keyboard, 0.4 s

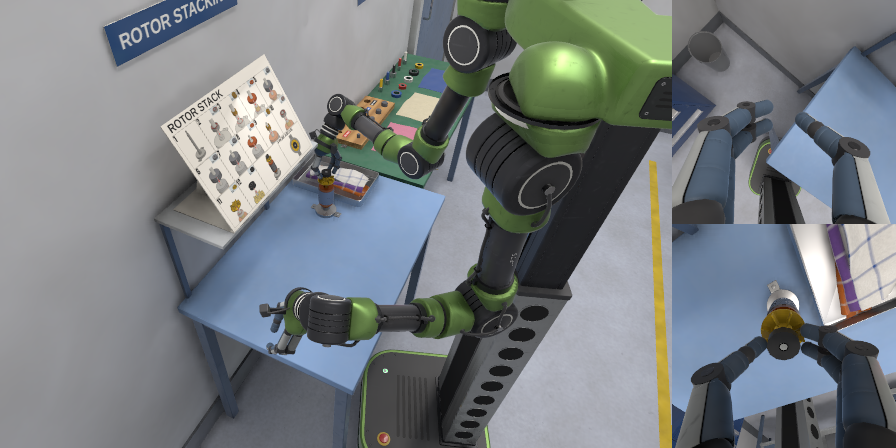R -12 966 1249, 2 100 0, 73 -1 69, 37, tips 0 -28 146, 12 26 146, -12 26 147. L -110 851 519, -47 88 4, -13 -12 98, 24, tips 0 21 146, 12 -20 147, -12 -20 146. Base. Camera 1153, 2 70 71, 100 -2 0

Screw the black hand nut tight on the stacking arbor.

R> w1 q1
